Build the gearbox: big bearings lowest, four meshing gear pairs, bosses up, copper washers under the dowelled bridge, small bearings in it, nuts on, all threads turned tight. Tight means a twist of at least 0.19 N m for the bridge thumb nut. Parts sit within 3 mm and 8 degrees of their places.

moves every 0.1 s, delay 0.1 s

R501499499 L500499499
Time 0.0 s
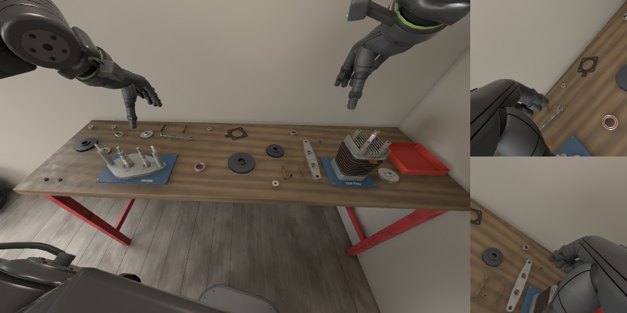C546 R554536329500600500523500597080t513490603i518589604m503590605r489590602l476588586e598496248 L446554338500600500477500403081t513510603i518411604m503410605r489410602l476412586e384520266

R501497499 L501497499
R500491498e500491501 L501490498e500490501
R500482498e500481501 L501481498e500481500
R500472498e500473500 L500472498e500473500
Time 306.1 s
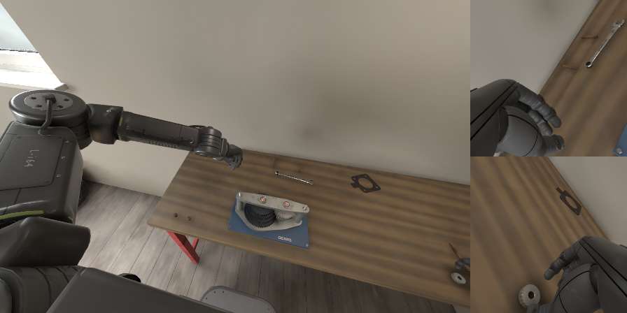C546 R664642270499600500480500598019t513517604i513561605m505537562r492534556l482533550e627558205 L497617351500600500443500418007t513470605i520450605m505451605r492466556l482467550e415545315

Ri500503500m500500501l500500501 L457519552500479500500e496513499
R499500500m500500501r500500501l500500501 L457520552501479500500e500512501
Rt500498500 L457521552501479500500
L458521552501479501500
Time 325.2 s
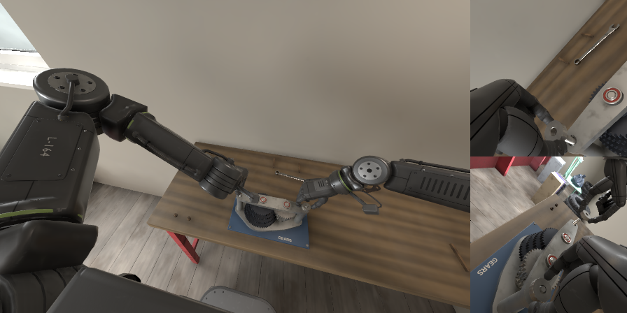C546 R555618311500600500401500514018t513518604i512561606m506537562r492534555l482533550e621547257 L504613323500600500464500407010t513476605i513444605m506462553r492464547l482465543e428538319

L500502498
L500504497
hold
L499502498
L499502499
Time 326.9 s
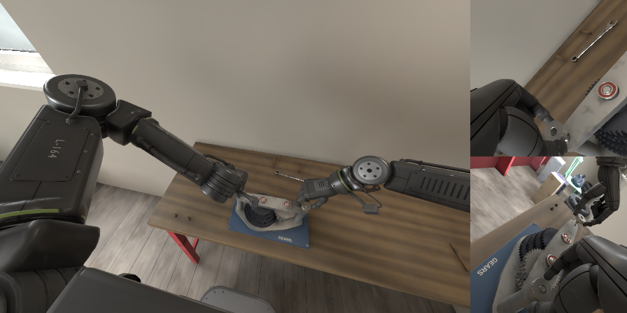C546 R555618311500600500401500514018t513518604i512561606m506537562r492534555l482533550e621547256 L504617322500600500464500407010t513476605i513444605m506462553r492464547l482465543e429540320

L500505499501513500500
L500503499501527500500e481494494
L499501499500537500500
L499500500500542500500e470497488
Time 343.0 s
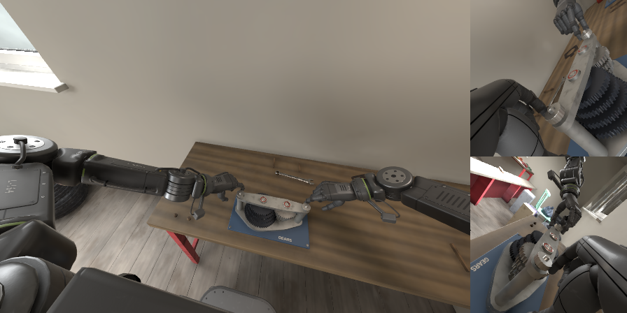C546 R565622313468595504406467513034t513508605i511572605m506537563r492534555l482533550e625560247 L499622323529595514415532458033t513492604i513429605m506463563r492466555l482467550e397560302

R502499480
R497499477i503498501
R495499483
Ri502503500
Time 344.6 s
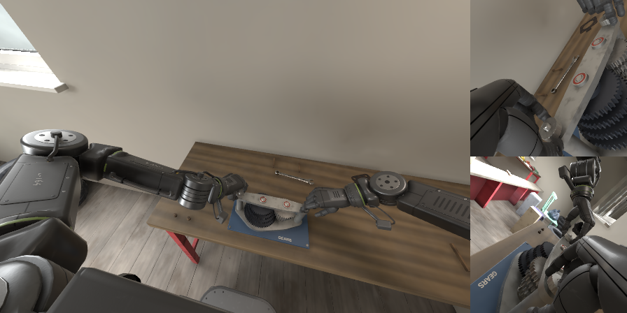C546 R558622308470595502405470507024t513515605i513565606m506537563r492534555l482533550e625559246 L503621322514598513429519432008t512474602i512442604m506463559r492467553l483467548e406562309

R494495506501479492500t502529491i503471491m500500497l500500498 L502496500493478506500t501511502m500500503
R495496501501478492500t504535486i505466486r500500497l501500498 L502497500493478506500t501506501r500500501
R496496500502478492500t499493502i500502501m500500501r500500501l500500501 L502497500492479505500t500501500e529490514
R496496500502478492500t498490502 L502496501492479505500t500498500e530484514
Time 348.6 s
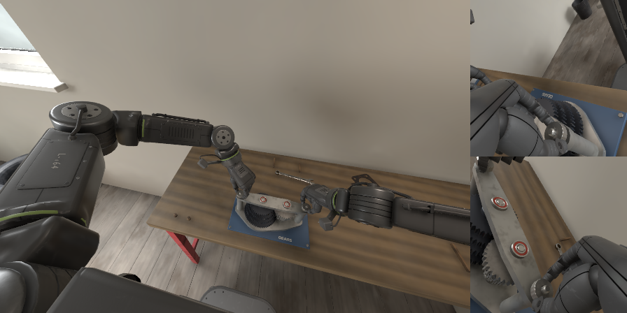C546 R555619310500600500473500596009t511524604i513554605m506538553r491536547l482535543e624552250 L504619322500600500432500573009t514476605i513446606m506462552r491465547l482465543e423552318

R500500499500531499500 L500499498500535501500
R500499499500522499500 L500499497500525501500
hold
R499499499500505499500
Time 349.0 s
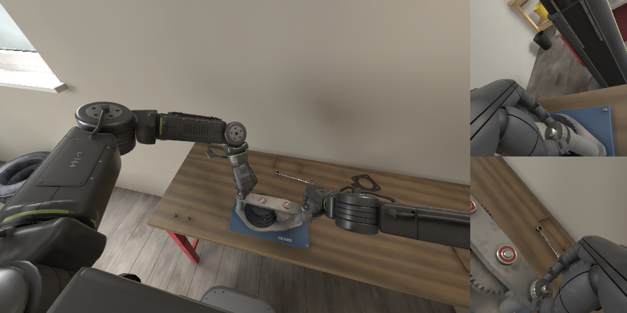C546 R555619310499600500504500600009t512524604i513554605m506538553r491536547l482535543e622555255 L504620322500600499461501592009t514476605i513446606m506462552r491465547l482465543e431554321

hold
hold
hold
Rt503519494i503481494 Lt500481494i503519493
R500498499500497499500t501500500i500499500 L499498498501497500500t500499500i500501500e499497500
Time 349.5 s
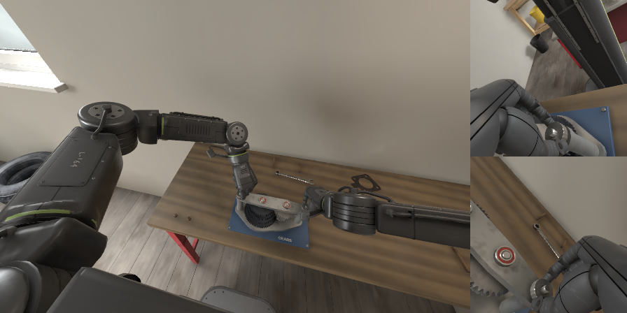C546 R555619310500600500507500600009t512524604i513554605m506538553r491536547l482535543e621555257 L504620322500600499463501593010t514477605i513447605m506462552r491465547l482465543e432554321

R500498499500481499500t500499500i500501500 L499498499501481500500t500501500i500499500
R500499499500462499500t500498500i500501500 L499498499501463500500t500501500i500498500
R499500498499448500500i500501499e509495480 L499499499500449500500t500501499i500498499e465489489
R499499498499443500500t499498500i500502500e506477483 L499499499500444500500t501502500i500498500e476490491
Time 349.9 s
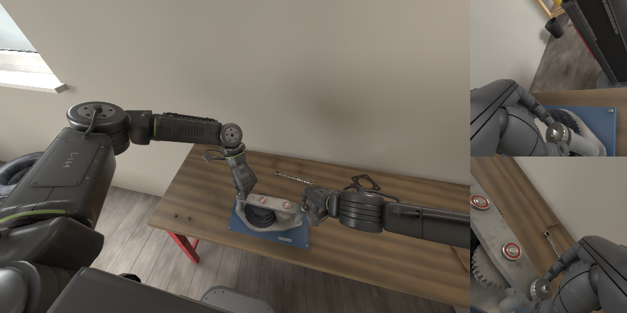C546 R555620310501600499481501598013t512522605i512557606m506538553r491536547l482535543e623554254 L504620322500600500441499581014t514480605i513444606m506462552r491465547l482465543e428553320

R500499499500443501500t500495500i501504500m500499503r500500502l500500501 L499500500500444500500t500504500i500494500m500501504r500501503l500500502e473476488
R501498500501446501500t500496500i501503500m500500505r500499503l501498503 L499500500501446499500m500501505l500501503
R501498502501451501500t501498500r501498504l500498504e496491509 L498499500501449499500t499501500i500497500m499500505r500501506l500502505e486470490
R501498502501455501500i500500499m499500505r500499505l500499502 L499498499500453499500t499499500m499500505e494475493
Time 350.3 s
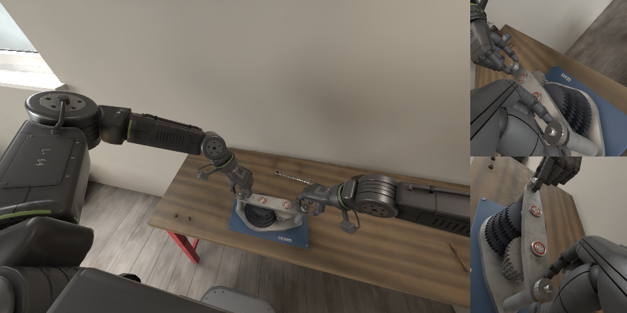C546 R555620310501600499426502567019t512518605i513561606m506537557r491535549l482534545e624547250 L504620323499600501404498529019t514483605i513439606m506463556r491466550l482466545e419546317

R500498500500456501500i500499500m499499504l500500501 L500498498499456499500i500501500m500500505l500500502
R499498499500452501500m500499504r500500503l501500501 L500499497499454499500m500500502r500500502l501500501
R498498499499447501500m500500502 L500499498500448499500m500500502r500500502l501500501
R498499499499442501500r500500502l500500501e483513535 L500499501501442498500
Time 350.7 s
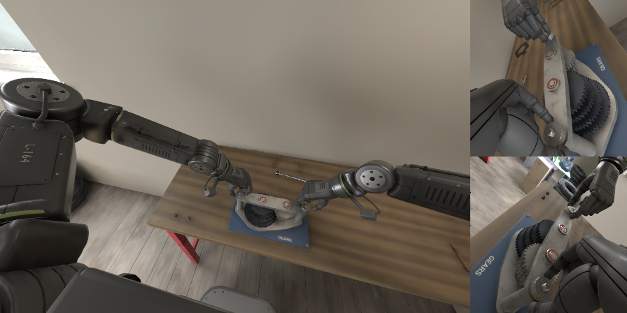C546 R556619311502600500402502520018t513518605i513561606m505536561r492534554l482533547e622549254 L504619322498600499403498477018t513482605i513439606m505463561r491466554l482467548e416540314

R498499499499441501500l500500501e478505539 L500498503502440498500m500500502l500500501
R499499499500441501500l500500501 L500498502502440498500l500500501
R499499499500443501500t500502500i500497500l500500502e470492541 L500498500502442499500t500496500i500503500e539513517
R500500499500458500500t500505500i500494500 L500499499502457500500t500494500i500506500e537499515
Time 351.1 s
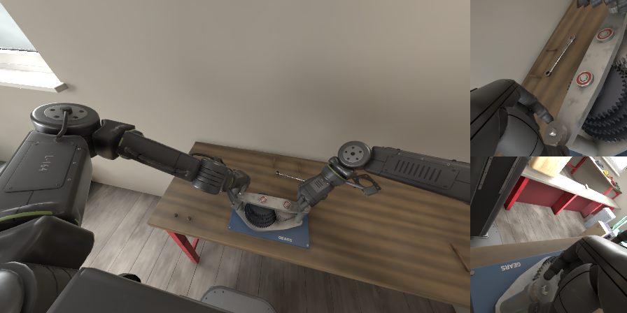C546 R556619310500600500411500454018t513518605i513561606m505537562r492534555l482533548e617551265 L504619322500600499439499421018t513482605i513439606m505464562r491466555l482467550e417551316

R500501499t500505500 Lt500494500i500506500e528489510
R500501499500492499500t500505500i500494500 Lt499494500i500506500
Rt500500499i500498500 Lt500498499i500503499
Rt501512497i502487496m500500499r500500499l501500499 Lt501486496i502514496m500500499r500500499
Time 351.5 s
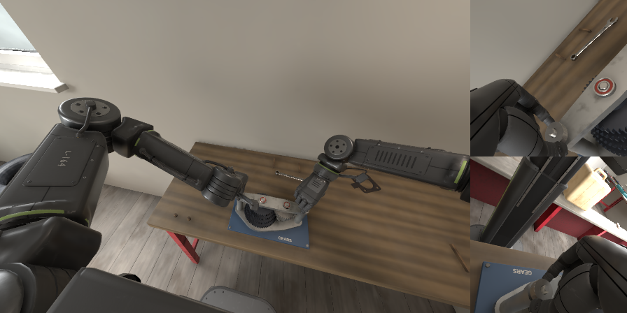C546 R555619310500600500428500431012t513522605i513556606m505537562r491534556l482533550e610550273 L504619322500600501464501407011t512478605i512444606m505464562r491466555l482467550e426551320

Rt502526490i504475489m500500497r500500497l501500498 Lt503474489i505527488m500500497r500500498l500500498
Rt504535483i506466481 L500500499t505464482i507535481l501500498
Rm500500497l501500498 L500500499m500500497r500500497
Rt505534484m500500497r500500498l500500498 Lm500500497l501500498
Rr500500498 Lr500500498
R500499499501505500500i506467482m500500497r500500498l500500498 L500500499500505500500m500500497r500500498l500500498
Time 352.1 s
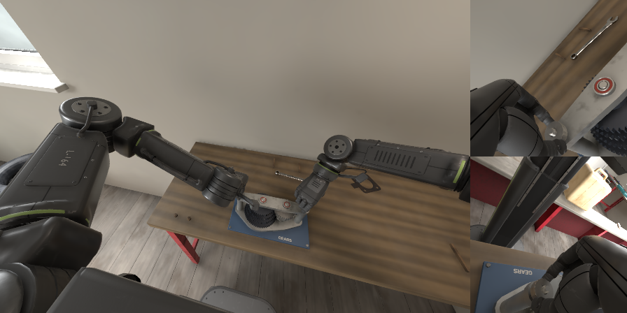C546 R555620310501600500428500431009t512524604i514554605m505537558r492534553l483533547e610550273 L504620322500600501464501407008t513476604i513446605m505463559r492466552l483467547e427551320

R500499498501517501500 L500500500499517500500
R500499498501528501500t505534483m500500498r500500498l500501498 L500500500499528500500t504466483m500500497r500500498l500500498
R500499498500535501500m500500498r500500498e517498478 L500500500499535499500e474488489
R500500499500537500500 L500500500500537499500
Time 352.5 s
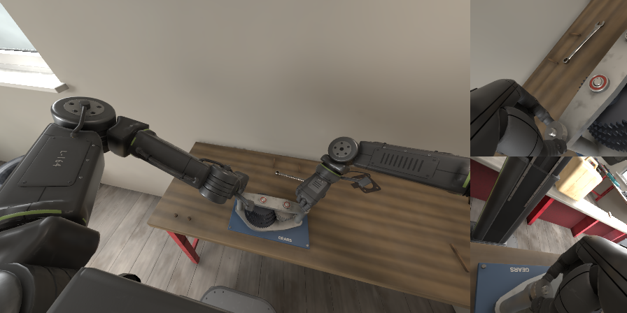C546 R556620310500600500418500442009t512524604i513554605m505537555r492534550l482533545e613550270 L504620322499600500451500413009t513476604i513446605m506463555r492467550l482467545e423550318

R499499499500537500500t507534483m500501498r500501498l500501499 L500500500500537499500m500499498r500499498l500499499
R499500499500537500500 L500500500500537500500
R499499499500537501500e512492478 L500500499500537500500
R500499499500537501500 L500500499500538500500e500483497
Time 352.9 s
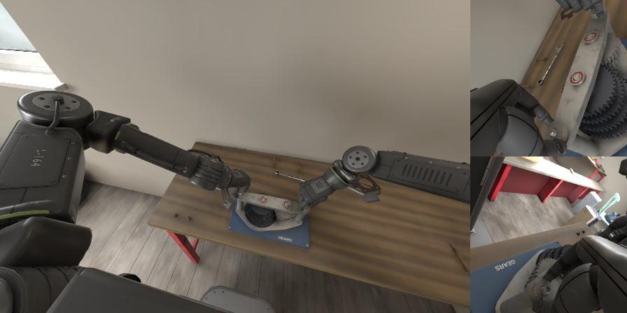C546 R556620310501600500402501482009t511524604i513554605m505538553r492535548l482535544e618548262 L504619323500600500419500442009t513476604i513446605m506462553r492466548l482466544e416545315

R500499499500537500500e509490481 L500500499500538500500e503488499
R499499499500534500500e508497482 L500500500500534500500e503495501
R499499499501526500500 L500500499500526499500r500499499l500499499
R500499500501519500500t511534483r500501499l500500499e505504490 L501500499500518499500e500505501
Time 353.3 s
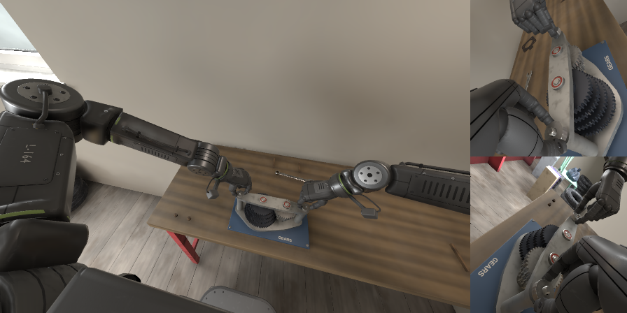C546 R555620310500600500403500524009t509524604i513554605m505538553r492535548l482535543e622545255 L504620323499600500402499481009t514476604i513446605m506462553r492466548l482466544e416540314

R500499500500515500500 L500500499500514500500
R500499500500513500500e502505495 L500500499500513500500
R500500499500499500500e499500502 L500500499500499500500
Rt514534483i506468482
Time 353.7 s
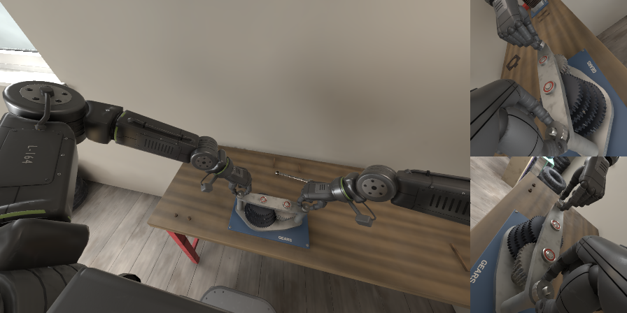C546 R555619310500600500410500543009t507524603i514553605m505538553r492536547l482535542e623546252 L504619323500600500400500500009t514476604i513446605m506462553r492465547l482465543e416541315

hold
hold
hold
R500499499500506500500e501502498 L501500499500505500500e499510501
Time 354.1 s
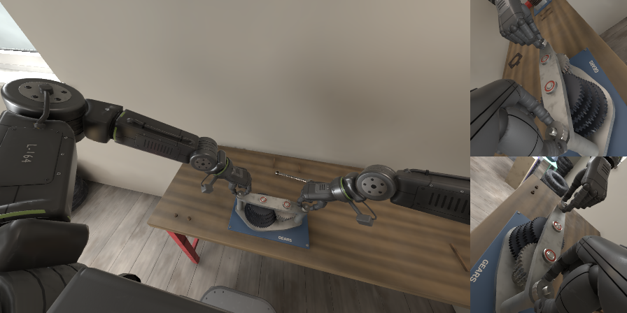C546 R555620310500600500408500539009t508524604i513553605m505538553r492536547l482535542e623546253 L504620323500600500400500496009t514476604i513446605m506462553r492465547l482465543e417540315

R500499500500512500500t514535483i506468483e502503495 L501500499500511500500e496517501
R500499500500517500500 L501500499500516500500
R500499500500518500500e502503495 L501500499501519500500
R500499500501513500500 L501500498501524500500
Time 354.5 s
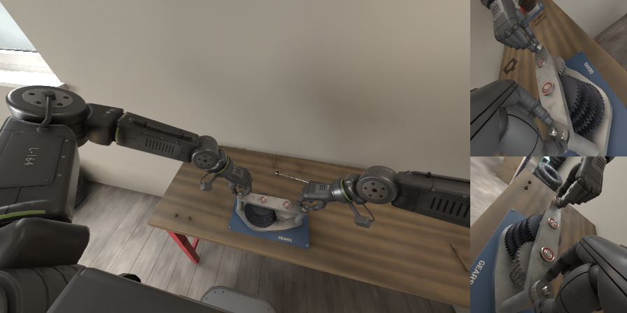C546 R555619310500600500412500548009t509524604i514553605m505538553r492536547l482535542e624547252 L505619323500600500400500505009t514476604i513446605m506462553r492465547l482465543e416544315

L501500498500528500500
Rt515535482 L501500498500526500500t501465483i507534481r500499500
L501500498499520500500
R500499499500501500500 L501500498500515500500
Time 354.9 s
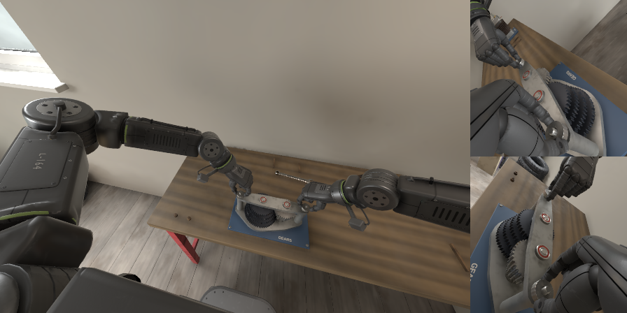C546 R555620310500600500418500557009t509523604i514553605m505538553r492536547l482535542e624547250 L505620323500600500406500533009t515476605i513446605m506462553r492465547l482465543e417549316

L501500498500513500500
L501500498500513500500
L500500498500513500500
L500500498500512500500
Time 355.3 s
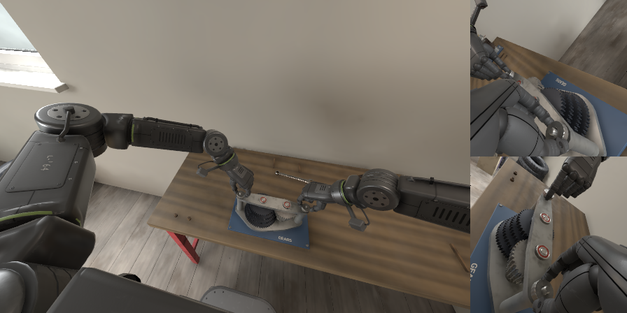C546 R555620310500600500418500557010t510523604i514553605m505538553r492536547l482535542e624547250 L505620323500600500412500548009t516476605i513446605m506462553r492464547l482465543e419552317

L500500498500512500500t499465482
Rt515536481i506469483 L500500498500512500500
R500499499500500500500 L500499499500498500500
hold
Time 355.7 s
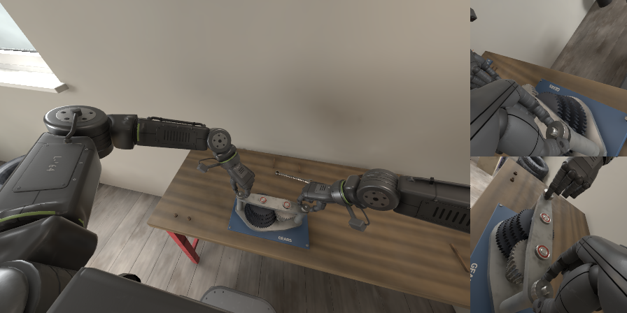C546 R555620310500600500418500557010t510523604i514553605m505538553r492536547l482535542e624547250 L505620323500600500419500559009t517476605i513446605m506462553r492464547l482465543e420554317

Lt497465483
hold
hold
Rt511523491i503480492 L500500498500505500500
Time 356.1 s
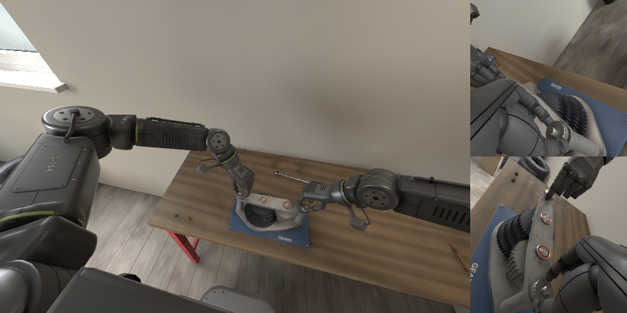C546 R555620310500600500417500556010t510523604i513554605m505538553r492536547l482535542e624547250 L505620323500600500416500555009t515476605i513446605m506462553r492464547l482465543e420554317

Rt502504499i500496499 L500500498500511500500
R500498499t500499500i500501500 L500500498500516500500
R500497499t500499500i500501500 L500500498500519500500e513504505
R503491498t501499500i500502500 L500500497500524500500
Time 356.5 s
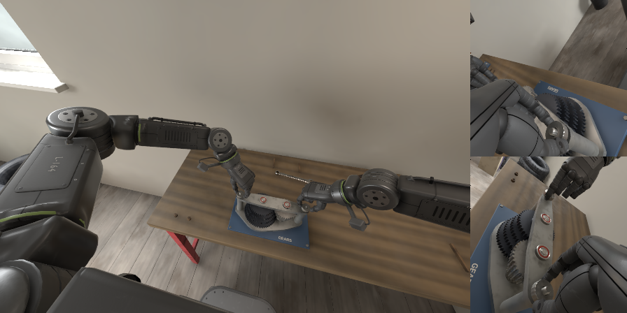C546 R555619310500600500417500556012t509522604i513555605m505538553r492536547l482535542e624547250 L505620323500600500422500562009t516476605i513446605m506462553r492464547l482465543e421555318

R506484497t501498500i500502500 L500500497500528500500
R508481496t502493500i500506500m500499503r500500501l500499502 L500500497500526500500t496465482i507535480
R507481496i500508499m500499506r500499503 L500499497500520500500
R499499498t502495500i500505500m500498506r500497504l501499505 L499499498500500500500
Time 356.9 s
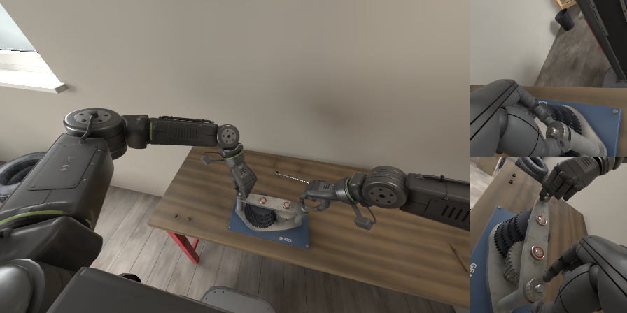C546 R557616310500600500418500557016t510519604i513559606m505538553r492536547l481535543e625546247 L505620322500600500442500582009t517476605i513446605m506462553r492464547l482465543e426556319

Rm500499506r500499505l500500503
Rt501500500m500500504l500500502
Rr500500502l500500501
Rm500501502r500500503l501499503 Lt494465483
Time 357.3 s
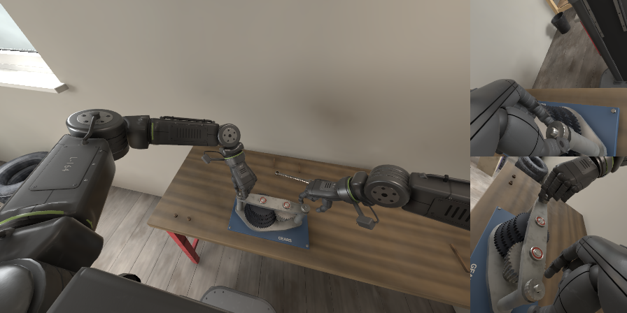C546 R557616310500600500418500557023t512514604i513564606m505536561r492534552l482534547e625546247 L505620322500600500442500581009t517476605i513446605m506462553r492464547l482465543e426557319

hold
hold
L500499498500505500500
R500499499500499500500 L500500498500511500500
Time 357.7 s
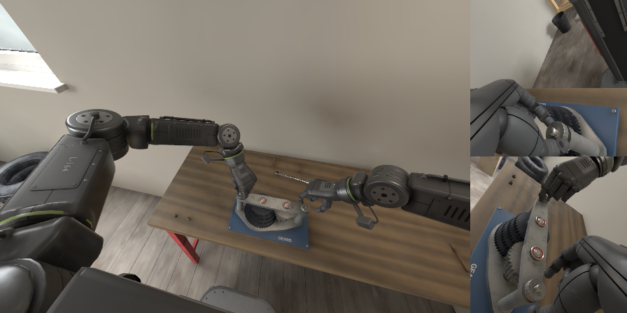C546 R557616310500600500418500557023t512515604i513564606m505537562r492534555l482533550e625546247 L505620322500600500442500581009t516476605i513446605m506462553r492464547l482465543e426557319

R504489498 L500500498500518500500
R511473497 L500500498500521500500t493465482e521497506
R515463495 L500500498500518500500
R515463495
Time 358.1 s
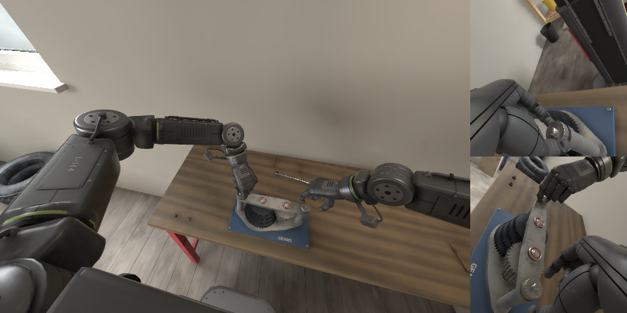C546 R558613310500600500417500556023t512515604i513564606m505537563r492534555l482533550e626546245 L505620322500600500455500589010t517476605i513446605m506462553r492464547l482465543e430557320

R510473496
R505485497
Lt490465482i506535479
hold
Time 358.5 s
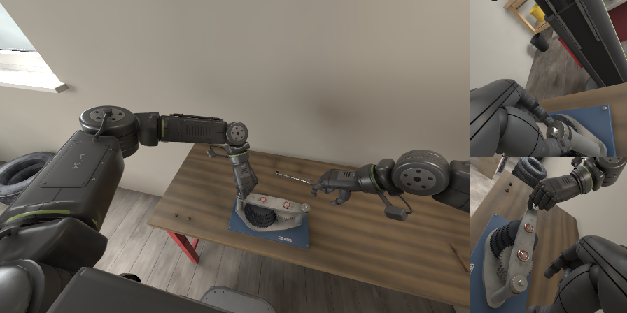C546 R562602309500600500417500556023t512515604i513564606m505537563r492534555l482533550e627544239 L505620322500600500463500593010t518476605i513446605m506462553r492464547l482465543e432556321

hold
Lt496474490i505527488
L499499498t497492498i502508498e503495501
Re500497501 Lt500501500i500499500e504494500
Lt499501500i500498500
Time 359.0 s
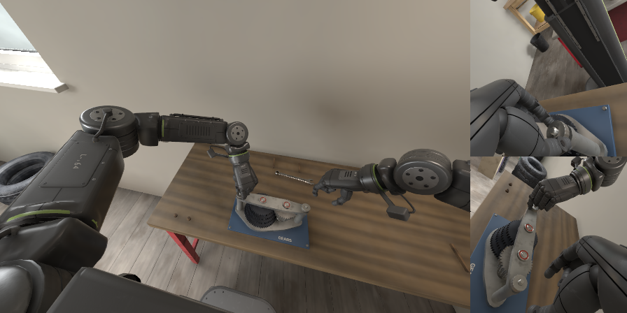C546 R562602308500600500417500556023t512515604i513564606m505537563r492534555l482533550e627544239 L505619322500600500463500593010t519477605i513446605m506462553r492464547l482465543e432556321

Lt498501500i500498500
Lt498501500i500498500
Lt497506500i500494500m500501502r500500501l500500501
Lt495508499i500492500m500500505l500501503
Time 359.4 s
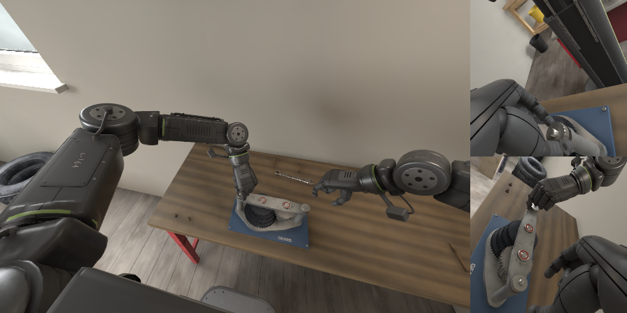C546 R562603309500600500417500556023t512515604i513564606m505537563r492534555l482533550e627544239 L505620322500600500464500593014t519480605i512443605m506462553r492464547l482465543e433555322

Lt495506499i500495500m500500505r500502505l501503504
Lt496502500m500500505r500501503l500501503
Lm500500505r500502504
L499499499t499499500m500501504r500502503l500500501
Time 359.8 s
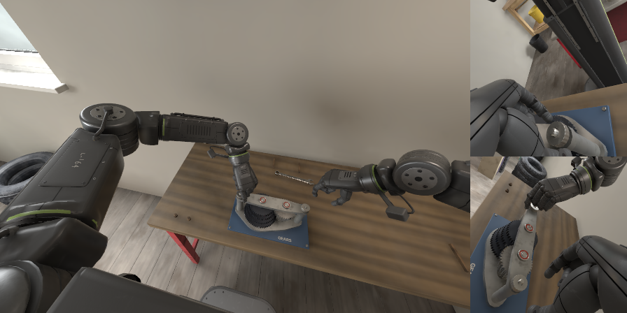C546 R562603309500600500417500556023t512515604i513564606m505537563r492534555l482533550e627544239 L505620322500600500464500593024t514486604i512437605m506463558r492466551l482467546e433555321

L499497499r500501503l500500501e502494501
L496491500r500500503l501501503e500491500
L492481501e493486498
L486468502e488476496
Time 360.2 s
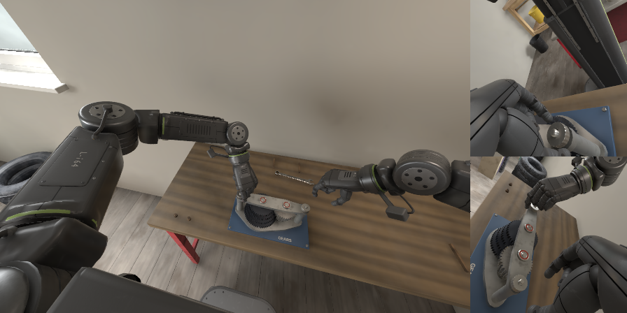C546 R562603309500600500417500556023t512515604i513564606m505537563r492534555l482533550e627544239 L505619322500600500464500593023t513485604i512437605m506464562r492467554l482467548e433553321

L482459503e485470494
L482460503e487472494
L485468503
L490480501
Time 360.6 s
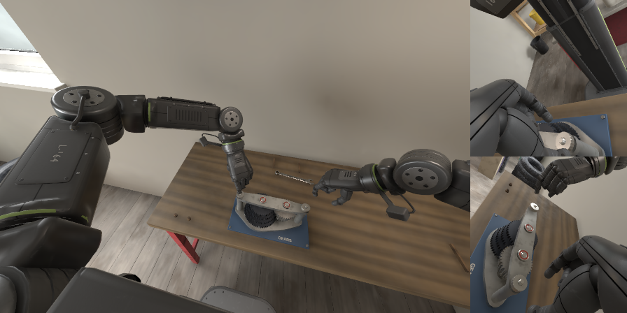C546 R562602309500600500417500556023t512515604i513564606m505537563r492534555l482533550e627544239 L500607323500600500464500593023t513485604i512437605m506464562r492467556l482468550e428544320

hold
hold
hold
hold
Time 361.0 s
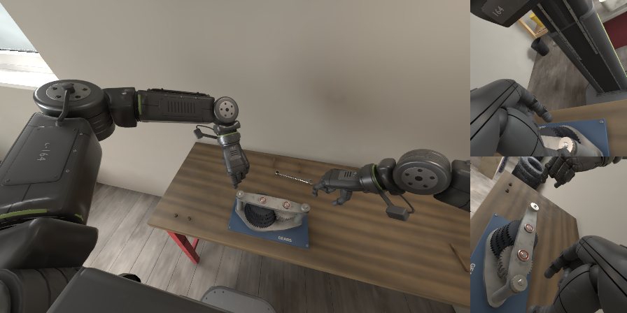C546 R562602309500600500417500556023t512515604i513564606m505537563r492534555l482533550e627544239 L497602324500600500464500593023t513485604i512437605m506464562r492467556l482468550e426542319

hold
hold
hold
hold
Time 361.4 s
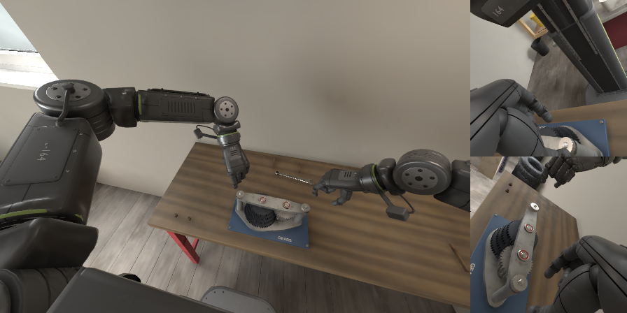C546 R562602309500600500417500556023t512515604i513564606m505537563r492534555l482533550e627544239 L497602324500600500464500593023t513485604i512437605m506464562r492467556l482468550e426542319

hold
hold
hold
hold
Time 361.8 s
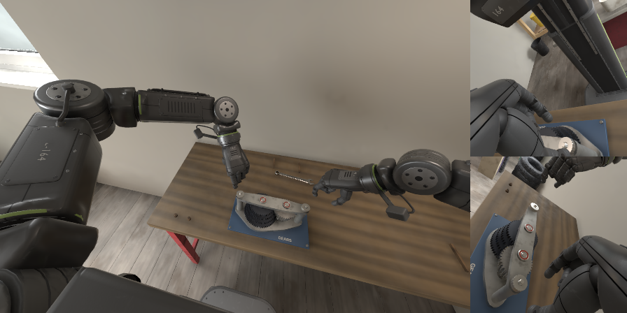C546 R562602309500600500417500556023t512515604i513564606m505537563r492534555l482533550e627544239 L497602324500600500464500593023t513485604i512437605m506464562r492467556l482468550e426542319

done
